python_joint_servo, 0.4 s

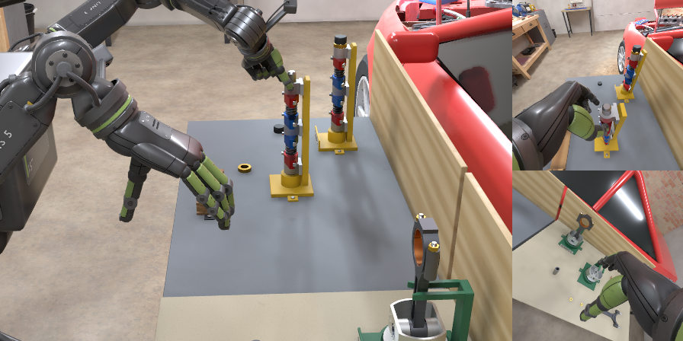R joints 129 81 -84 99 92 -98 18, 398 -447 379, 0 0 -100, 100 0 0, 96, tips 15 -12 123, 21 106 124, 4 106 125, -13 107 122, -28 104 102. L joints 125 30 -123 89 79 -101 164, 575 297 271, 51 14 -85, 27 -96 1, 28, tips 15 -17 124, 15 -76 126, 6 -44 73, -10 -41 64, -22 -40 58. Torso joints 330. Base. Camera 486 -1194 816, 1 89 -46, 100 -2 -2
right.servo_j([2.249, 1.417, -1.460, 1.722, 1.599, -1.712, 0.308])
right.gripper.move(0.096)
right.move_thumb(0.015, -0.012, 0.123)
right.move_index(0.021, 0.106, 0.124)
right.move_middle(0.004, 0.106, 0.125)
right.move_ring(-0.013, 0.107, 0.122)
right.move_little(-0.028, 0.104, 0.102)
left.servo_j([2.177, 0.527, -2.155, 1.547, 1.376, -1.757, 2.858])
left.gripper.move(0.028)
left.move_thumb(0.015, -0.017, 0.124)
left.move_index(0.015, -0.076, 0.126)
left.move_middle(0.006, -0.044, 0.073)
left.move_ring(-0.010, -0.041, 0.064)
left.move_little(-0.022, -0.040, 0.058)
torso.move(0.330)
base.move(0.000, 0.000, 0.000)

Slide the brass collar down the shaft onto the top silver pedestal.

right.servo_j([2.249, 1.415, -1.461, 1.722, 1.598, -1.711, 0.310])
left.servo_j([2.238, 0.722, -2.212, 1.817, 1.315, -1.680, 2.753])
left.gripper.move(0.032)
left.move_thumb(0.015, -0.014, 0.124)
left.move_index(0.015, -0.079, 0.126)
left.move_middle(0.006, -0.044, 0.074)
left.move_ring(-0.010, -0.040, 0.065)
left.move_little(-0.021, -0.040, 0.059)
